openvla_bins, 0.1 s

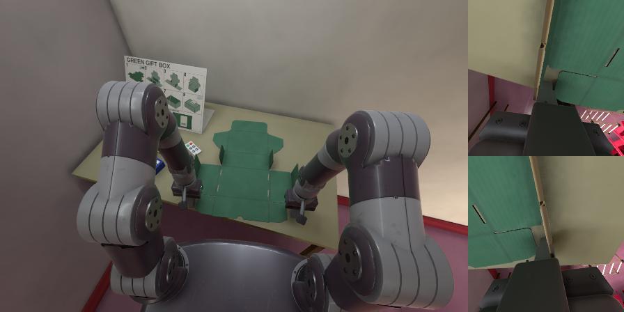R 220 211 712, 0 68 74, 99 9 -7, 0. L -162 176 738, -2 69 73, 99 10 -6, 0. Base. Head 6 53. Camera 708, 0 -60 -80

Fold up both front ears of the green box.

125 127 128 128 129 127 0 130 128 128 128 128 128 0 128 128 128 128 128
